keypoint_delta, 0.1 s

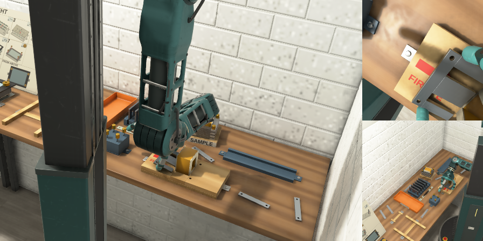R -1 745 1031, -25 96 11, 88 27 -40, 144, tips 0 -116 131, 54 31 153, -54 31 153. Base. Camera 794, 5 52 85, 100 -9 0

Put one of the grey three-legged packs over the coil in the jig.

R505500497514504493488496505t500500501i491494500m509494500 B500500500
